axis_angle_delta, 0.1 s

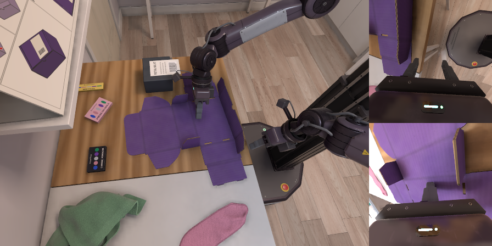R 443 -49 15, 7 49 -87, -8 -86 -50, 0. L 251 99 29, 31 -11 -95, -95 -12 -30, 60. Base. Camera 569 315 668, -9 -46 -88, -99 13 4

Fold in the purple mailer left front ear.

right position: -0.2 0.1 -1.3; rotation: 0.39 0.88 0.27 1.4; gripper: 0.0
left position: 2.0 0.3 -0.3; rotation: 0.05 -1.00 -0.01 3.4
base: 0.0 0.0 0.1
